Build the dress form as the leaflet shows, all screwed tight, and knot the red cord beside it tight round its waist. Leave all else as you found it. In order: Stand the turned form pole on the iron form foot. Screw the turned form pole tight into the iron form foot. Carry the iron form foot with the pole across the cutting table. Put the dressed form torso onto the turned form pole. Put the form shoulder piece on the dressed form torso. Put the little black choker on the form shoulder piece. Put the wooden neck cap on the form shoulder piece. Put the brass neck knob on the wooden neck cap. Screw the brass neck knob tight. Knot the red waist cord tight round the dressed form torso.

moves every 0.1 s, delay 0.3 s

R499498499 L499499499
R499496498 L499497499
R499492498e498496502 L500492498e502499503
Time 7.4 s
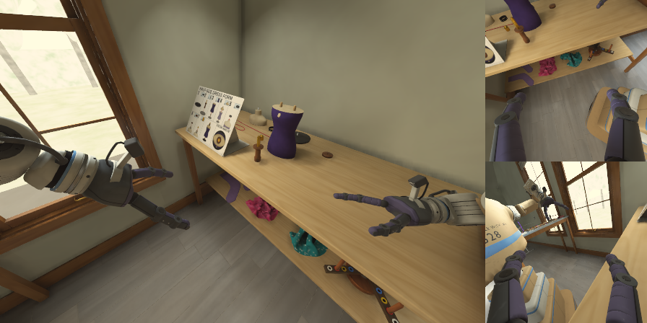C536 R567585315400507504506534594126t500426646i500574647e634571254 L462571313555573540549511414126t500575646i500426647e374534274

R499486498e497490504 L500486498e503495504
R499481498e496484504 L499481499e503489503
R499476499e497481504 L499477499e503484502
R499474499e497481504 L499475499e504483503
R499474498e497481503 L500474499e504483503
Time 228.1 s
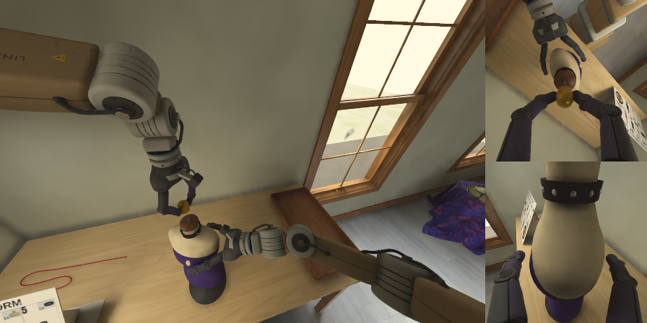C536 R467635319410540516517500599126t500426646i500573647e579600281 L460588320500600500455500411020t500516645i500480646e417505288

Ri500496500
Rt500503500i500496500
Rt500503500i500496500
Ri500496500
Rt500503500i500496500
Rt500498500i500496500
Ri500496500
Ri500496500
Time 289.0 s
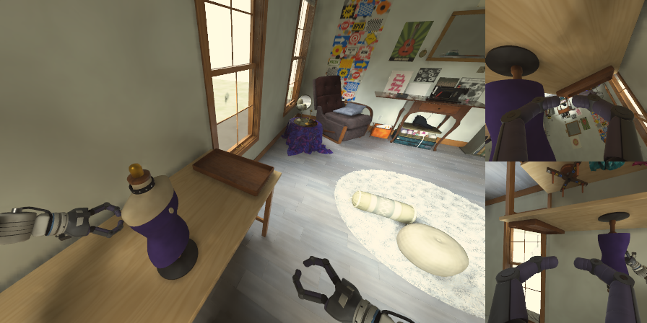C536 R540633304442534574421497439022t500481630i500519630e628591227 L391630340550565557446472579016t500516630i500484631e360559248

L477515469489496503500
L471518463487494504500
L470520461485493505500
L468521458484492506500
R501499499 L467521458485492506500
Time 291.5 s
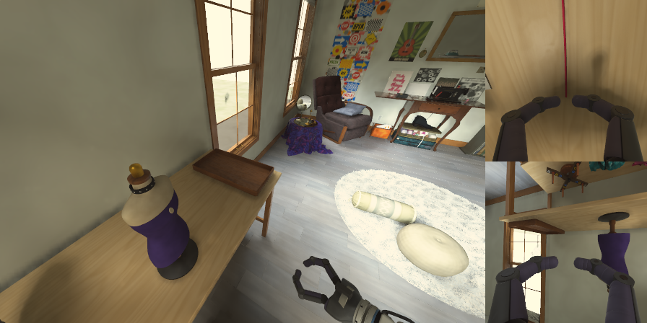C536 R541633304442534574421497439022t500481630i500519630e628591227 L337669270500600500418500557016t500516630i500484631e358557239

L500510499
L501506500
hold
L500499499
hold
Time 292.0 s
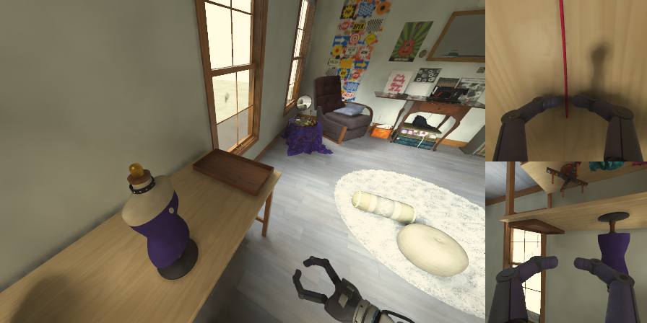C536 R541633304442534574421497439022t500481630i500519630e628591227 L335679267500600500419500559016t500516630i500484631e360565242

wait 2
L501499499
L501500499
hold
L501499500
L501499500
hold
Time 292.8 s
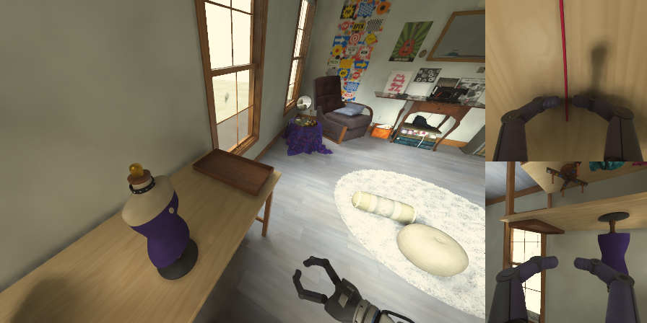C536 R541633304442534574421497439022t500481630i500519630e628591227 L335680267500600500419500559016t500516630i500484631e360566242

L501499499
hold
Lt500495500i500505500
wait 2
Lt500497500i500505500
L501500499t500497500i500505500
hold
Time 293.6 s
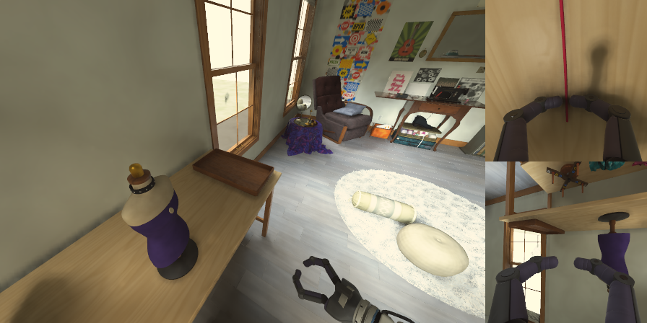C536 R541633304442534574421497439022t500481630i500519630e628591227 L335681267500600500419500559008t500512630i500488630e360566242

Lt500497501i500504501
Lt500497501i500504501
Lt500497501i500504501
Lt500496500i500505500
Lt500495500i500506500
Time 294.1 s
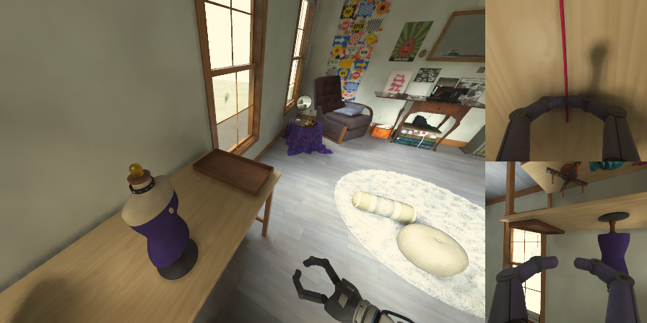C536 R540633304442534574421497439022t500481630i500519630e628591227 L335681267500600500419500559000t500509630i500493630e360566242

Lt500498498i500504498
L501501500t500496497i500507496
L501500500i500508495
Lt500495497
hold
L500500499
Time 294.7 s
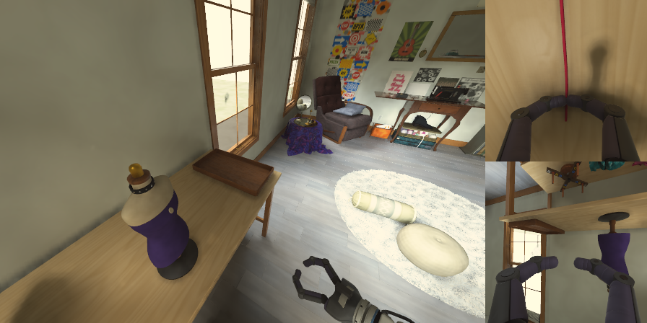C536 R540633304442534574421497439022t500481630i500519630e628591227 L335680267500600500419500558000t500508631i500494631e360566242

hold
hold
L501499499
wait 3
L500494499t500491494i500514491
L500489499t500485489i500522483
L500480499499500499500t500480484i500528475
L503472500499500497500i500528475
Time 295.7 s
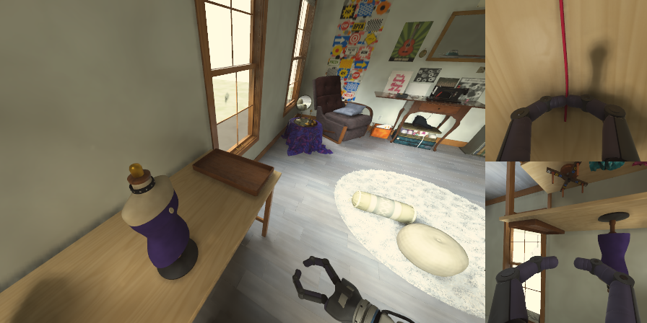C536 R541633304442534574421497439022t500481630i500519630e628591227 L335680267500600500419500559000t500508631i500494631e360566242

L505463502500499495500
L509456505501497493500
L514449508503495491500
L519444511504494488500
L522444513505493486500
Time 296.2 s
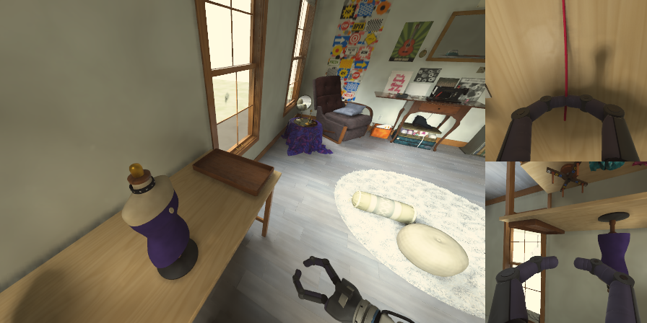C536 R541633304442534574421498439022t500481630i500519630e628591227 L336669268504600500419503558000t500506630i500494631e358557238

L523444513506492486500
L524444512506492486500
L526443512506492486500
L527443513507492485500e503487481
L527444512508492485500e504490481
